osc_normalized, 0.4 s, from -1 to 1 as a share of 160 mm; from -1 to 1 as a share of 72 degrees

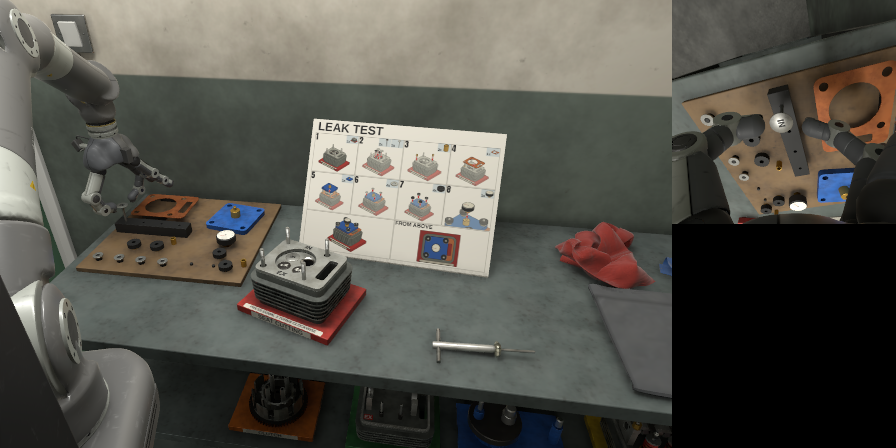R 729 68 79, 0 0 -100, 82 -58 0, 39, tips 0 -33 158, 30 124 157, 0 30 160, -30 123 158. Base. Camera -328 -270 622, 85 -14 -52, -16 -99 0

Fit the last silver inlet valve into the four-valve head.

[0.000, 0.000, 0.000, 0.000, 0.000, 0.000, 0.63, 0.000, 0.041, -0.002, 0.000, 0.000, 0.000, 0.000, -0.032, 0.001, 0.000, 0.000, 0.000, 0.000, 0.000, 0.000]
